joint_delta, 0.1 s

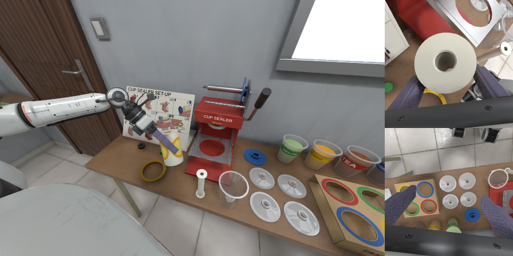R joints 155 26 -125 81 -36 102 -138, 405 -174 436, 0 0 -100, 0 100 0, 128. L joints 95 96 -98 114 -62 62 -9, 400 333 142, 27 -55 -79, -39 -81 44, 80. Torso joints 300. Base. Head 34 37. Camera 142 49 523, 66 45 -60, 56 -83 0

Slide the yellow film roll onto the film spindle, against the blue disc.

R500501500501500500500500 L501499503494507503504490
